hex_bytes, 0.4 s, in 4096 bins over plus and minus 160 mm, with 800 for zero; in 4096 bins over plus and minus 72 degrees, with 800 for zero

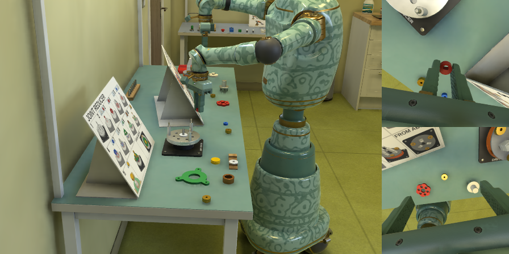R 74 459 2193, 0 100 1, -3 -1 100, 110. L 42 601 1687, 0 100 1, -54 0 84, 19. Base. Camera 1538, 1 37 93, 100 -2 0

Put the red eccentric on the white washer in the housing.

800800800800800800000C9858777B7FA806391FFF800800800
